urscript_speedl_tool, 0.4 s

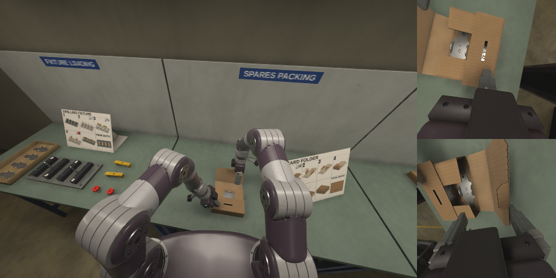R 172 738 445, -4 98 -20, 15 21 97, 94. L 46 771 292, 50 87 -7, -13 -1 -99, 0. Base. Camera 1706, 0 70 72, 100 0 0

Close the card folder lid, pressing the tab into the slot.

speedl(in_tool([0.000, -0.043, 0.051, 0.19, 0.00, -0.01]), a=5) # right
rq_move(0) # right
speedl(in_tool([0.000, 0.000, 0.000, 0.00, 0.00, 0.00]), a=5) # left
rq_move(254) # left
set_base([0.000, 0.000, 0.000])
